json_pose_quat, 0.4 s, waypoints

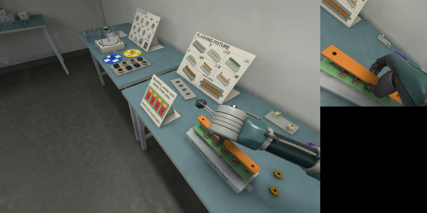R 492 -60 126, 2 -1 -100, 86 -51 2, 26, tips 15 26 124, 24 68 125, 7 68 125, -10 42 56, -22 41 52. Base. Camera 126 33 595, 63 31 -71, 44 -90 0
{"arm": {"position": [0.492, -0.060, 0.126], "rotation": [0.010, 0.868, 0.496, 0.004], "gripper": 0.026, "thumb": [0.015, 0.026, 0.124], "index": [0.024, 0.068, 0.125], "middle": [0.007, 0.068, 0.125], "ring": [-0.010, 0.042, 0.056], "little": [-0.022, 0.041, 0.052]}, "base": [0.000, 0.000, 0.000]}

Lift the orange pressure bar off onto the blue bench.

{"arm": {"position": [0.491, -0.060, 0.130], "rotation": [0.011, 0.868, 0.496, 0.001], "gripper": 0.012, "thumb": [0.017, 0.049, 0.117], "index": [0.022, 0.054, 0.122], "middle": [0.006, 0.058, 0.121], "ring": [-0.011, 0.042, 0.056], "little": [-0.021, 0.040, 0.052]}}
